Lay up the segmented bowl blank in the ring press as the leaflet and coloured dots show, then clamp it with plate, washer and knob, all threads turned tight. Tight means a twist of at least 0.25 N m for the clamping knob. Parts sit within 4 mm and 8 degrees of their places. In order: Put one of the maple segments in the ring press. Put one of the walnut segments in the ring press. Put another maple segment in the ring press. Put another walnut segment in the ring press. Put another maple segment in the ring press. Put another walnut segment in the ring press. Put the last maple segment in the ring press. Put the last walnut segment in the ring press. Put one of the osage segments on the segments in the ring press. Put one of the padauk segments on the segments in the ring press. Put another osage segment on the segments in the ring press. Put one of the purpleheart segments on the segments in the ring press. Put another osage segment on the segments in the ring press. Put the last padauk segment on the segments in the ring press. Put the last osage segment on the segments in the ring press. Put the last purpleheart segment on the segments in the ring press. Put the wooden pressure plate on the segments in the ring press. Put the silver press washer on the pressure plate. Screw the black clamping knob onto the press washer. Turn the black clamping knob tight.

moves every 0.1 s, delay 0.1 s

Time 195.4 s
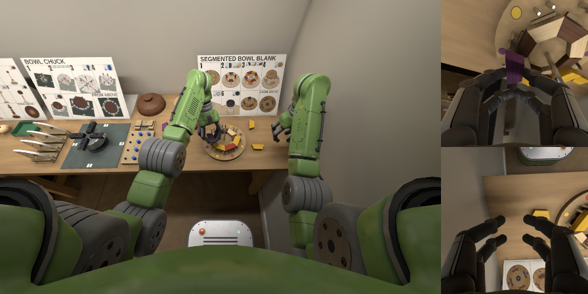C561 R568646344500600500400500499028t518478646i518522646m482521646r482478646e556608272 L492657346517591463592500540020t518518646i518482646m482495642r482506642e464598294 E500560

L499506500500499499500
L500505500500499499500
L502505500
L503504500
L502505499
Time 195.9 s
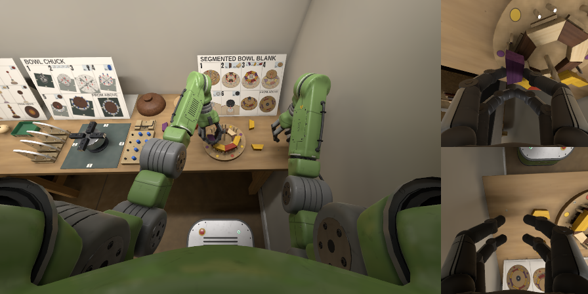C561 R568646344500600500400500499028t518478646i518522646m482521646r482478646e556608272 L493660347518591463591499541020t518518646i518482646m482495642r482506642e465600295 E500560

L501505498
L500506498
L500506498
L500504498
hold
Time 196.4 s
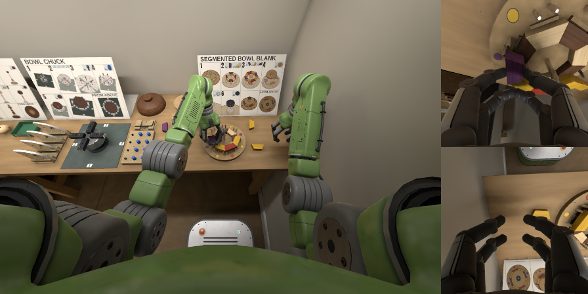C561 R568646344500600500400500499028t518478646i518522646m482521646r482478646e556608272 L494663347518591463591499541020t518518646i518482646m482495642r482506642e465603295 E500560

L499500499
hold
hold
R495501507502500500500t500497500i500503500m500504500r500496500 Lt500487495i500518494m500507497r500492496
R489504517504501500500t500495500i500505500m500506500r500495500 Lt500496499i500506499m500503499r500497499
R483507528507501500500 Lt500501500i500499500m500499500r500501500
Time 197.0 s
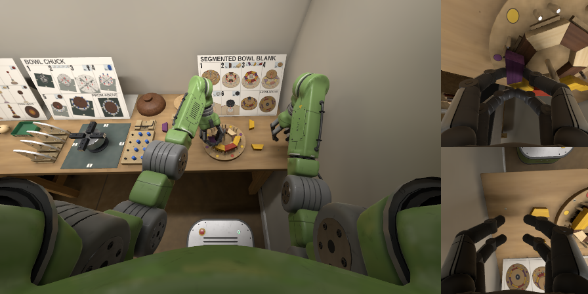C561 R565647348500600502400500500032t518476646i518524647m482524646r482476646e555610274 L494663347518591463591499541021t518518646i518481647m482495642r482506642e465603295 E500560

R478510536510502500500 Lt500501500m500499500
R474511542514503500500 Lt500502500i500499500m500498500r500502500
R472512545517503499500r500499500e490518512 Lt500502500i500498500m500498500r500502500
R471513547518503499500 L500497498t500502500m500498500r500502500
R471514546517503500500 L500493498r500502500
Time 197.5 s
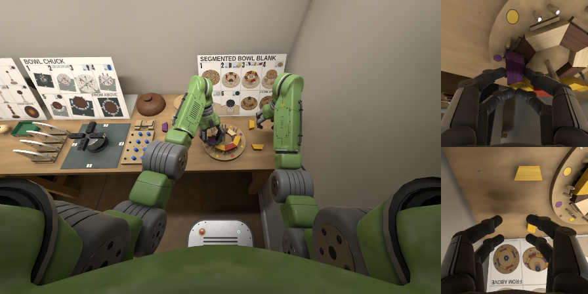C561 R551654373502596528400500505037t518473646i518527647m482527646r482473646e551619282 L494663346518591463591499541027t518522647i518478647m482492642r482509643e465602294 E500560

R475517540515503500500 L500488499t500500499m500492502r500508502
R480521532511502500500 L499484499i500501500m500490503r500509503
R488522520507501500500 L496481499500498500500i500501500m500490503r500509503
R494518509 L491479498501495501500t500500501m500493503r500506502
R498511501502500500500 L478480497503488502500t500500501m500495502r500504501
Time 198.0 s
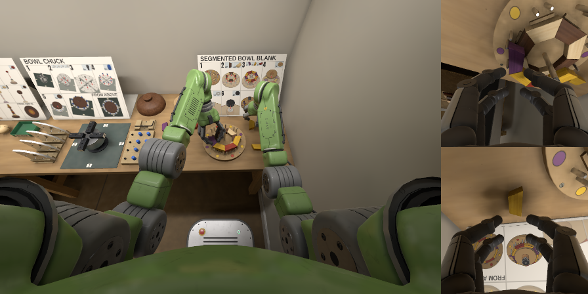C561 R543665386503592540400500507038t518473646i518527647m482527646r482473646e548624286 L491654346519592465589499546027t518522646i518479647m482481646r482520646e464598292 E500560

L465483496505481504500m500497501
L458487495506474505500
L456490495507470507500i500499500
L457493496506468508500
L460494496506468509500
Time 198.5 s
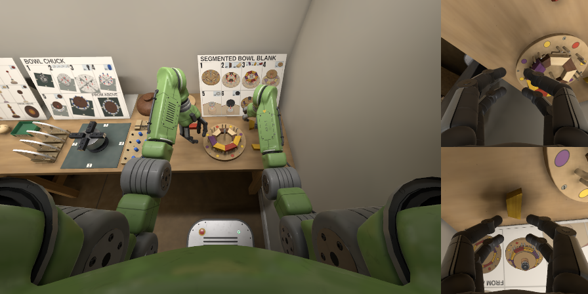C561 R544665386503591540400500507038t518473646i518527647m482527646r482473646e548625286 L469648345521597488554499584027t518521647i518478647m482478647r482521646e455603279 E500560

L461494497505467510500
L461494497503467511500
L459493497502468511500
L457494496501469511500
L458495497500474509500
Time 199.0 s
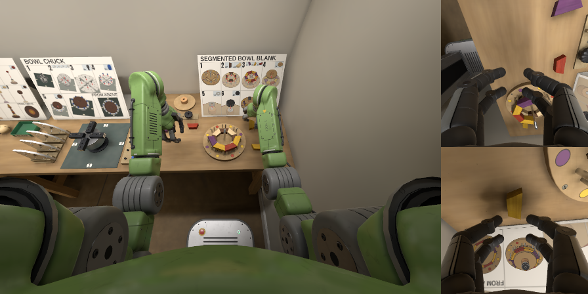C561 R544665386503591540400500507038t518473646i518527647m482527646r482473646e548625286 L447645344505600501499499600027t518521647i518478647m482478647r482521646e450607271 E500560

L461497497499480507500
L470501498499488505500
L480505498499495503500
L490504499
L497501499
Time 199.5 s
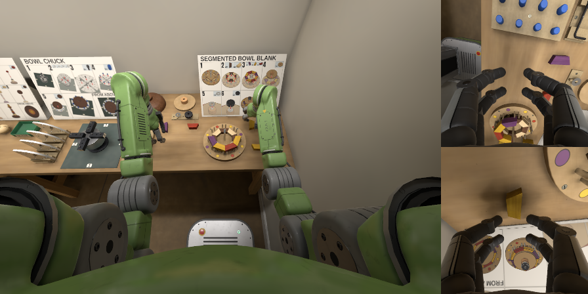C561 R544665386503591540400500507038t518473646i518527647m482527646r482473646e548625285 L435646344500600500483500599027t518521647i518478647m482478647r482521646e448607271 E500560

hold
hold
hold
R500509500
R500518500501501500500
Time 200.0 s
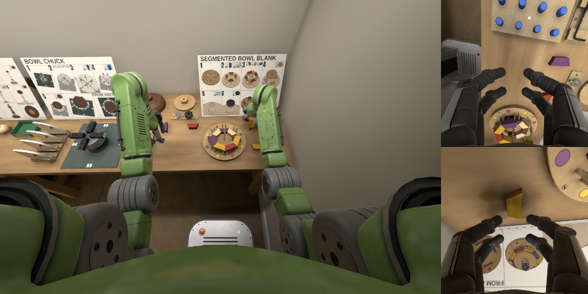C561 R544666386503591540400500507038t518473646i518527647m482527646r482473646e548625286 L435646344499600500484500599027t518521647i518478647m482478647r482521646e448607271 E500560

R500518500
R501512499
R501507499
hold
R500501499
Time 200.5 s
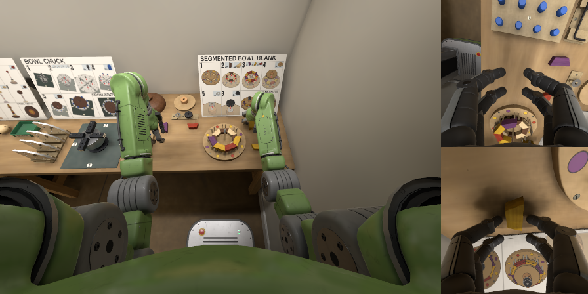C561 R544673386503591541400500508038t518473646i518527647m482527646r482473646e548627284 L435646344499600500484500599027t518521647i518478647m482478647r482521646e448607271 E500560

hold
Rt500505500i500495500m500495500r500505500
Rt500511500i500489500m500489500r500511500
Rt500511500i500488500m500489500r500511500
Rt500510500i500489500m500489500r500511500
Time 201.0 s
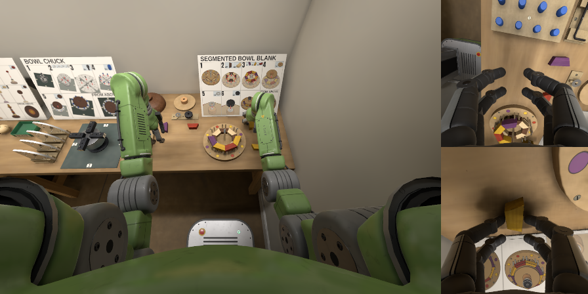C561 R544673386503591541400500508023t518481647i518520647m482519646r482481646e548627284 L435646344500600500484500599027t518521647i518478647m482478647r482521646e448607271 E500560

Rt500503498i500494497m500496498r500504498
Rt500508495i500486493m500490495r500510495
Rt500514493i500477489m500484492r500516492
Rt500515494m500485493r500515493
Rt500517493i500478491m500489495r500511495
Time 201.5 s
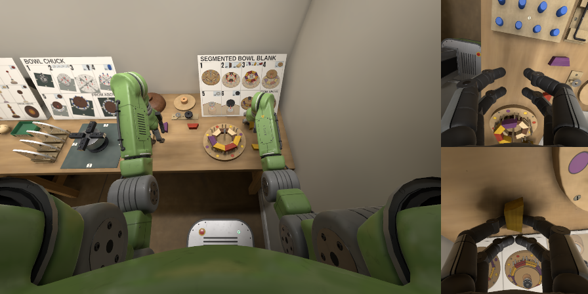C561 R544673386503591541400500508020t518482646i518518646m482506641r482494641e548627284 L435646344500600500484500599027t518521647i518478647m482478647r482521646e448607271 E500560

hold
Rt500517494
hold
hold
R500489499
R497477498
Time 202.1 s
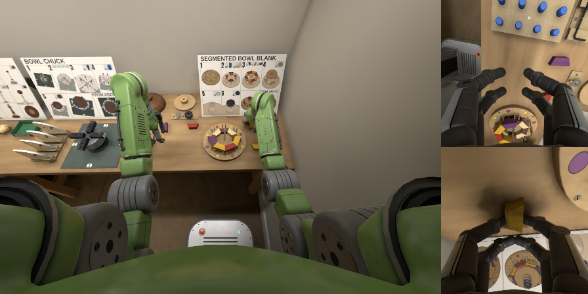C561 R544670386503591541400500508020t518483646i518519646m482506641r482494641e548627284 L435646344499600500484500599027t518521647i518478647m482478647r482521646e448607271 E500560

R484469496500502500500
R470467493499504499500
R455472490499506499500
R444480488500508500500
R440487486500510500500 L500500499
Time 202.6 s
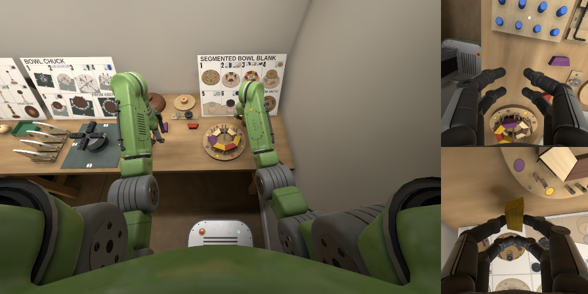C561 R526657382507591540401500517020t518483646i518519646m482506641r482494641e540623286 L435646344499600500484500599027t518521647i518478647m482478647r482521646e448607271 E500560

R440488485500511500500
R442487480499510500500
R446486475499509500500
R457492472500508501500
R469501472500506501500
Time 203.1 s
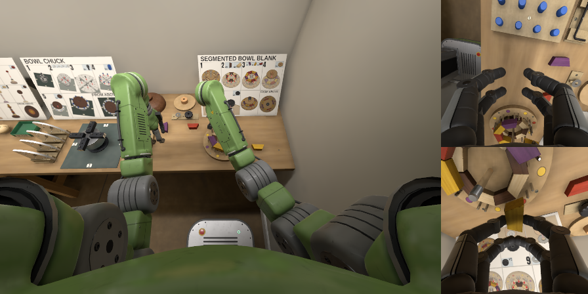C561 R497652371515591538406501534020t518483646i518519646m482506641r482494641e527619285 L435646344500600500484500599027t518521647i518478647m482478647r482521646e448607271 E500560

R484511481
R495516492
R500512498
R501504499
R501500499500500500500
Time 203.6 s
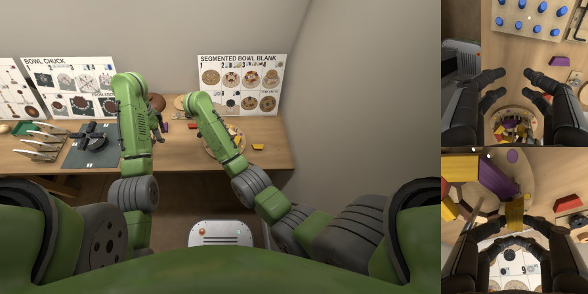C561 R493657366515592537407501536020t518483646i518519646m482506641r482494641e525621282 L435646344500600500484500599027t518521647i518478647m482478647r482521646e448607271 E500560

hold
hold
R501502499
R502505499500501500500
R503506499
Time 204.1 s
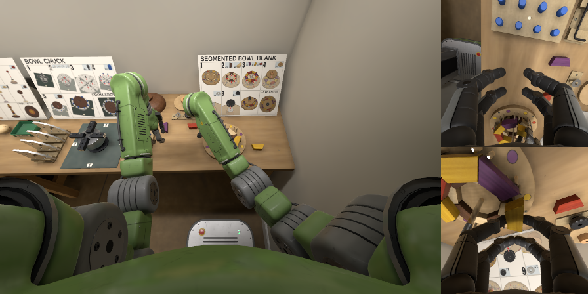C561 R493658366516592537407501537020t518483646i518519646m482506641r482494641e525622282 L435646344500600500484500599027t518521647i518478647m482478647r482521646e448607271 E500560

R503505498
R503505497
R503504497
R502505497
R501506497
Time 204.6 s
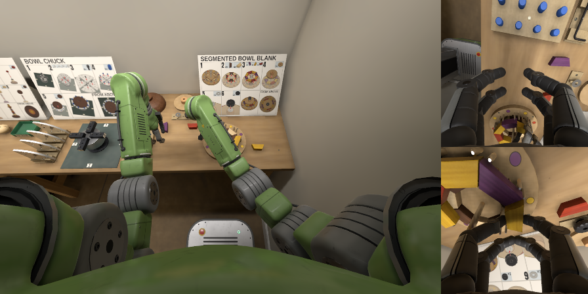C561 R494662366516592537407501537020t518483646i518519646m482506641r482494641e526623281 L435646344500600500484500599027t518521647i518478647m482478647r482521646e448607271 E500560

R500506498
R500504498
R501502498
hold
hold
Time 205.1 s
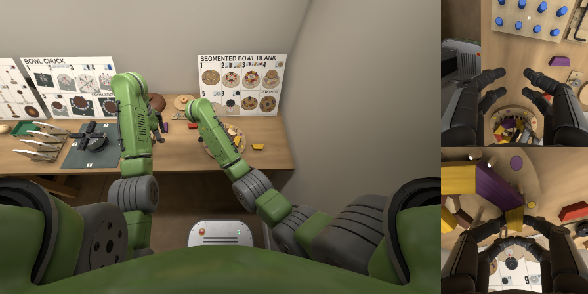C561 R494663365516592537407501537020t518483646i518519646m482506641r482494641e526624280 L435646344500600500484500599027t518521647i518478647m482478647r482521646e448607271 E500560

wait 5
R501499499t500509496i500488496m500496498r500504498 Lt500505500i500495500m500495500r500506500
Rt500501500i500499500m500499500r500501500
Rt500499500i500501500m500501500r500499500 Lt500505500m500495500
Rt500498500i500501500m500502500r500498500
Rt500498500i500501500m500502500r500498500
Rt500498500i500502500m500502500r500498500
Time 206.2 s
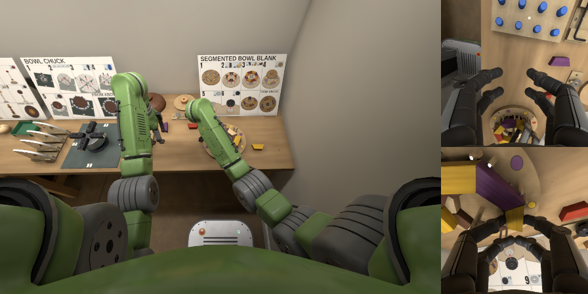C561 R494663365516592537407501537025t518480647i518521647m482508642r482492642e526624280 L435646344500600500484500599038t518527647i518473647m482473647r482527646e448607271 E500560

hold
Ri500501500m500504501r500496501
Ri500499500m500508503r500492503 L504500503501500499500
Rm500510504r500490504 L510502510501500498500
Rm500509503r500491503 L518505519501501495500
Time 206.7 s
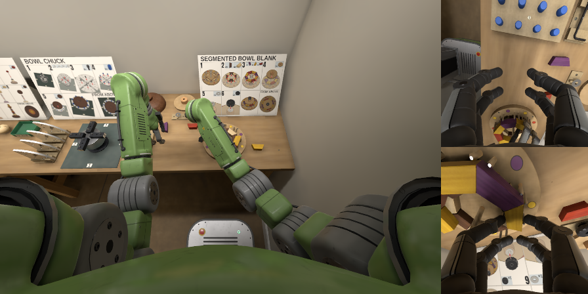C561 R494663365516592537407501537027t518479647i518522647m482513644r482487644e526624280 L436646345501600501484500599038t518527647i518473647m482473647r482527646e448608273 E500560

Rm500506502r500494502 L526508528501502492500
R501498500 L532510535502503488500
R501495500r500498501 L537512539502504485500
R501491499 L537513540503504483500
R501486498 L537513541503504483500
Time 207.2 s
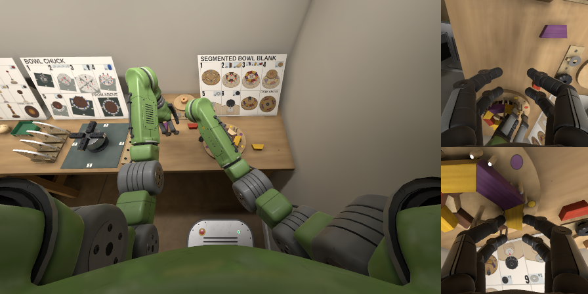C561 R494662365516592537407501537027t518479647i518521647m482521646r482479646e526624280 L452652362520598501489501599038t518527647i518473647m482473647r482527646e448612289 E500560

R501481499m500501500 L535515538503504485500
R501476499 L531519532502503488500
R505466498498498501500 L522521522502501492500
R513455495496496502500 L512520512502500496500
R529456491494494502500e514477503 L506515504e500505502
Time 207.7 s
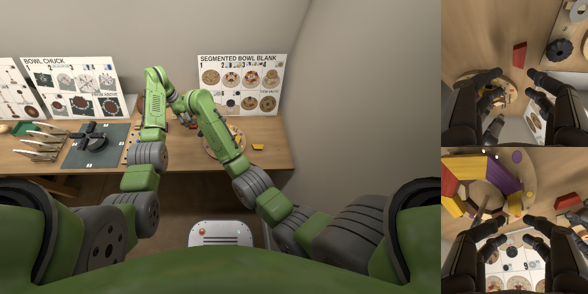C561 R495649364514592536406501535027t518479647i518521647m482522646r482479647e527618282 L467662378540592501495501600038t518527647i518473647m482473647r482527646e448613301 E500560

R549468486491492502500e511486501 Le500502500
R563484482489491503500
R568497481489490503500
R569502481488489502500
R569504481487489502500
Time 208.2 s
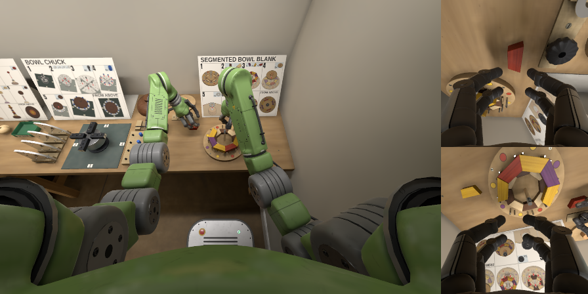C561 R526639356504598520402500518027t518479647i518521647m482522646r482479647e542615278 L468666380540591502494500600038t518527647i518473647m482473647r482527646e448615301 E500560

R569504481488490501500
R568504480489491501500
R564506480490492500500
R558508482492493500500
R545511486495496499500
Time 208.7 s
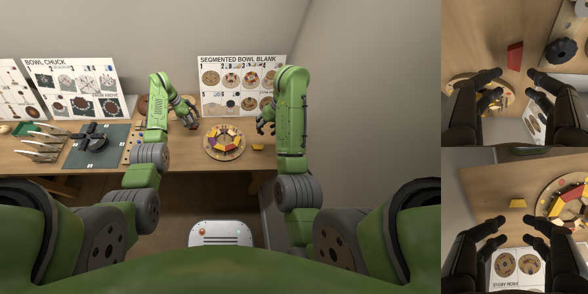C561 R557642347500600504400499503027t518479647i518521647m482522646r482479647e554608273 L468666380540591502494500600038t518527647i518473647m482473647r482527646e448615301 E500560

R529514491497498499500
R515513495
hold
hold
hold
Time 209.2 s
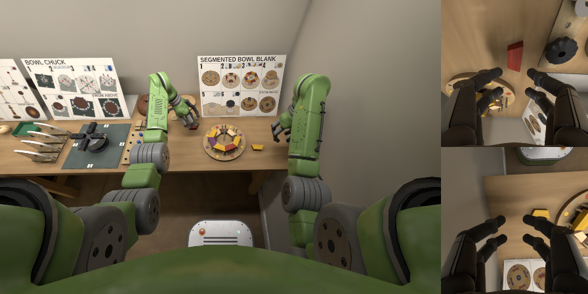C561 R568647344500600500400500500027t518479647i518521647m482522646r482479647e556609272 L468666380540591502494500600038t518527647i518473647m482473647r482527646e448615301 E500560

R500500498
L500501498
L500509498500501500500
L500517498500502500500
L500518499
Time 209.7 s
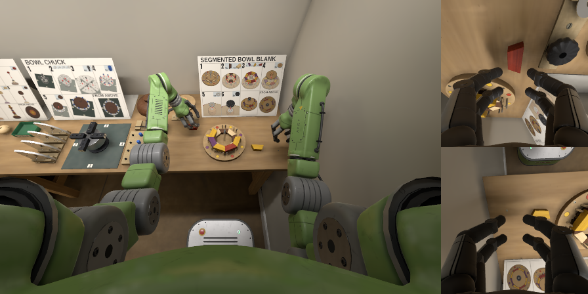C561 R568647344500600500400500500027t518479647i518521647m482522646r482479647e556610272 L468670379540592501496500600038t518527647i518473647m482473647r482527646e448616301 E500560

L500513499
L500507499
L500503499
hold
R500499499
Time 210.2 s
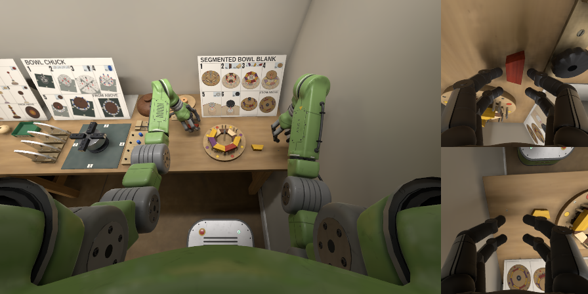C561 R568647344500600500400500500027t518479647i518521647m482522646r482479647e556610272 L468674379540591501496500600038t518527647i518473647m482473647r482527646e448617301 E500560

Lt500496500i500503500m500503500r500498500
Lt500491500i500509500m500509500r500492500
Lt500487500i500512500m500512500r500489500
Lt500488500i500512500m500512500r500489500
Lt500499500i500501500m500506500r500495500
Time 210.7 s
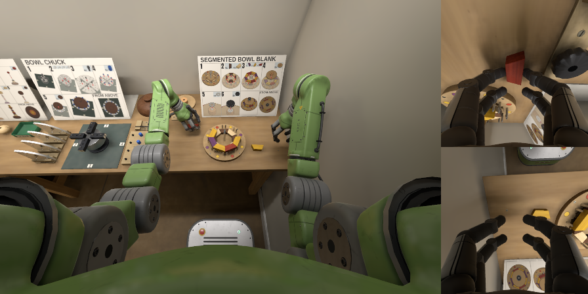C561 R568647344500600500400500500027t518479647i518521647m482522646r482479647e556609272 L468674379540591501496500600022t518518648i518480648m482483647r482518646e448617301 E500560

Lm500505500r500495500
Lt500493497i500509497m500504498r500497499
Lt500485495i500517494m500512495r500488495
Lt500480492i500525490m500519490r500482491
Lt500480492i500528488m500519491r500481491
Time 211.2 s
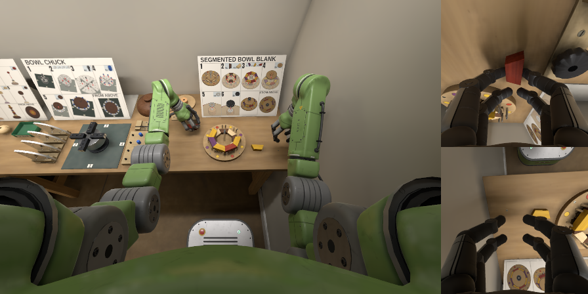C561 R568647344500600500400500500027t518479647i518521647m482522646r482479647e556610272 L468674379540591501496500600020t518516647i518480647m482495643r482507643e448617301 E500560

Lm500513493r500487494
Lm500512494
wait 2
L501488498
L504476498500499500500
L518467496501495499500
L534465492500490499500
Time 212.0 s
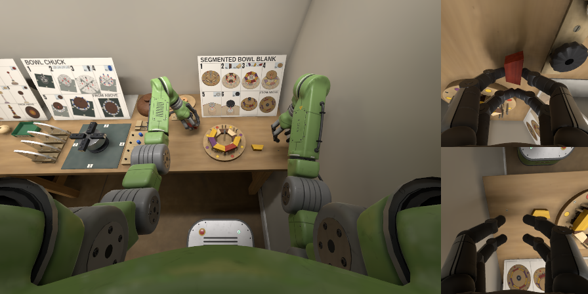C561 R568647344500600500400500500027t518479647i518521647m482522646r482479647e556609272 L471666379541591503493500600020t518516647i518480647m482495643r482506643e450616300 E500560

L548469489500484499500
L556476488500480500500
L556485488500481499500
L549491490500485499500
L534503493499491499500
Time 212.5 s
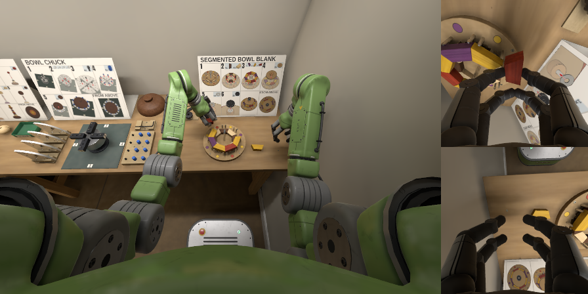C561 R568647344500600500400500500027t518479647i518521647m482522646r482479647e556610272 L498655374538591516463499593020t518516647i518480647m482495643r482506643e461621292 E500560

L519510495
L507508498
L501503499
L499500499
hold
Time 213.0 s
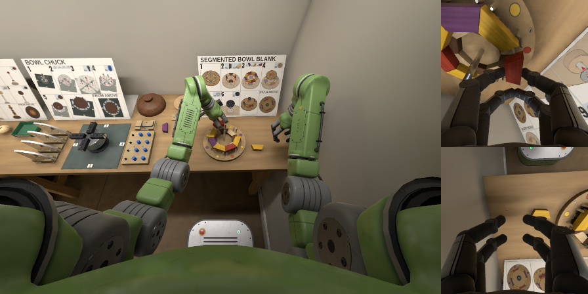C561 R568647344500600500400500500027t518479647i518521647m482522646r482479647e556610272 L503658373538591516460500592020t518516647i518480647m482495643r482506643e463622290 E500560

hold
L499502499
L499506499500499499500
L499507497
L500505496
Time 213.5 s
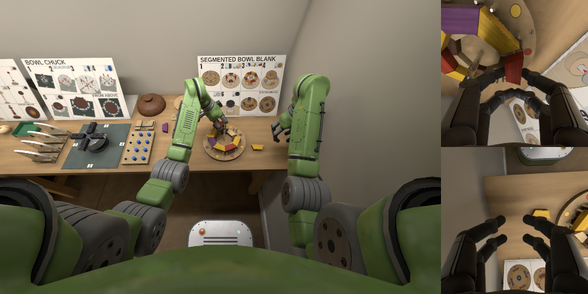C561 R568647344500600500400500500027t518479647i518521647m482522646r482479647e556610272 L503660373539591516459501591020t518516647i518480647m482495643r482506643e463623290 E500560

L500504496
L500504497
L500505498
L499506498
L499506498
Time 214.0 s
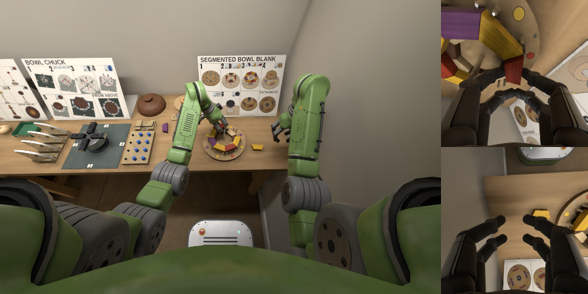C561 R568647344500600500400500500027t518479647i518521647m482522646r482479647e556610272 L503663372539591516460501591020t518516647i518480647m482495643r482506643e462625288 E500560

L499504499
L499502499
hold
hold
hold
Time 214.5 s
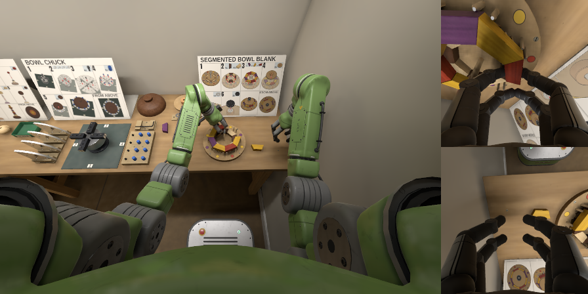C561 R568647344500600500400500500027t518479647i518521647m482522646r482479647e556610272 L503664372539591517459501591020t518516647i518480647m482495643r482506643e462625288 E500560

R494501500502495500500t500494500i500506500m500505500r500494500 Lt500491496i500515495m500506497r500494497
R489504500504488500500 Lt500501500i500501500m500501500r500499500
R485506500505480501500i500505500 Li500499500m500499500r500501500
R483507501507474501500 Lt500501500i500498500m500499500r500502500
R483507501508470502500 Lt500501500i500498500m500498500r500502500
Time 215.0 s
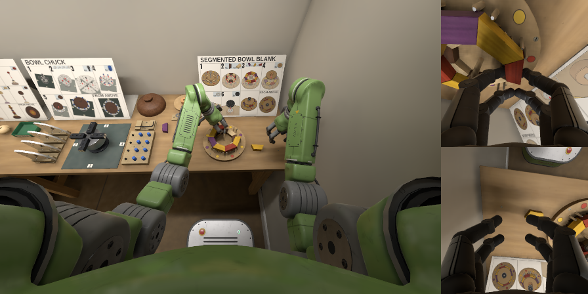C561 R561650345498600508405500468038t518473647i518527647m482527646r482473647e554614269 L503664372539591517459501591025t518518647i518478648m482494643r482509643e462625288 E500560

R483508501508467504500 Lt500502500i500498500m500497500r500502500
R484508501508466506500 Lt500504499i500496499m500490501r500508501
R485508501508466506500 L500499499i500498499m500488502r500510502
R486508501507466507500 L500496499i500501500m500489503r500510503
R486509502506466508500 L500493499t500501500i500503500m500493502
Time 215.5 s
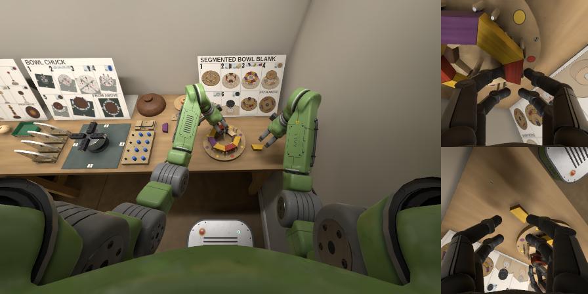C561 R552654346479597514442500418038t518473647i518527647m482527646r482473647e554618265 L503663372539591517459501591031t518522646i518476647m482481645r482519646e462625288 E500560

R486510502505466509500 L500489499t500499500r500504501
R485511502504467509500 L499485499t500499500
R486514502503470508500 L495480498500500501500m500498500
R487515502502475507500 L488477495500500502500
R491516501502484504500 L473479488499501504500
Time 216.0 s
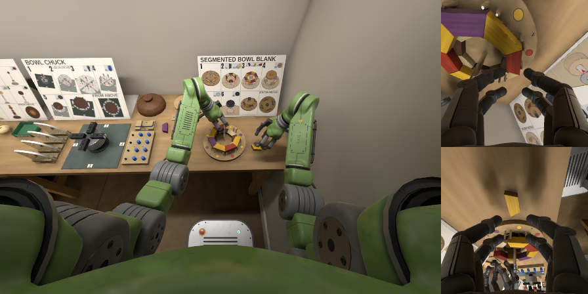C561 R545661348461592504489499401038t518473647i518527647m482527646r482473647e556618270 L501655371537591517459500591028t518522646i518478647m482479646r482521646e462623289 E500560

R494516499501494502500 L457482481497501506500
R497510498 L444486475495500509500
R499503499500500500500 L438489473495500512500
R500500499 L437491473494500514500
L437492474493500514500
